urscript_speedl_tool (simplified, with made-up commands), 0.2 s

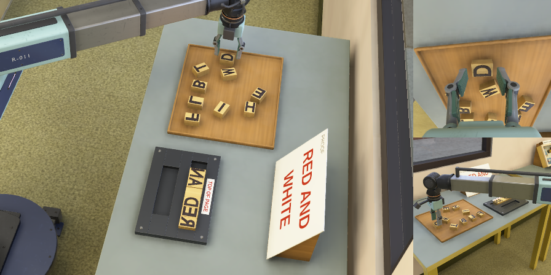R 146 1390 1436, 0 100 0, 98 0 -20, 54. Camera 1439, 5 78 62, 100 -6 0

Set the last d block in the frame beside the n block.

speedl(in_tool([0.002, -0.002, 0.044, 0.00, 0.00, 0.00]), a=5)
rq_move(112)
